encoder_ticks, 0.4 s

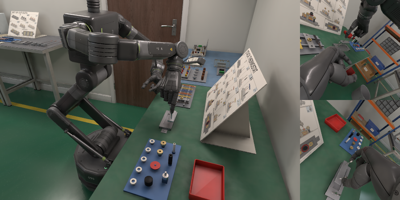R joints 99 39 -102 90 67 -109 135, 527 -307 88, 1 -4 -100, 5 -100 4, 37, tips 15 12 124, 15 83 125, 6 45 63, -10 43 56, -22 42 51. L joints 53 27 -81 104 76 -9 59, 367 -153 70, -42 -88 -21, -90 43 0, 19, tips 15 -23 125, 15 -71 125, 6 -44 74, -10 -40 66, -21 -39 60. Torso joints 254. Base. Camera 628 -962 491, -25 83 -50, 95 30 1
3173,2488,883,3069,2806,805,3587,37,15,12,124,15,83,125,6,45,63,-10,43,56,-22,42,51,2653,2356,1131,3234,2908,1946,2722,19,15,-23,125,15,-71,125,6,-44,74,-10,-40,66,-21,-39,60,254,0,0,2048

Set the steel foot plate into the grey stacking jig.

3216,2465,787,3094,2880,835,3681,22,15,20,124,16,75,125,6,45,63,-10,43,56,-21,41,52,2650,2356,1138,3237,2897,1939,2731,20,15,-23,125,14,-71,125,6,-44,75,-10,-41,66,-21,-39,60,252,0,0,2048
